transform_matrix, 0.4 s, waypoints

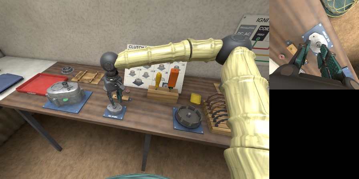R 609 50 95, 0 1 -100, -38 92 1, 32. Base. Camera 134 -9 570, 75 -8 -65, -11 -99 0
matrix: -0.925 -0.381 0.004 0.609 -0.381 0.925 0.011 0.050 -0.008 0.009 -1.000 0.095; gripper: 0.032
base: 0.000 0.000 0.000

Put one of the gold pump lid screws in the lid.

matrix: -0.991 0.132 0.009 0.682 0.133 0.991 0.009 0.001 -0.007 0.010 -1.000 0.093; gripper: 0.035
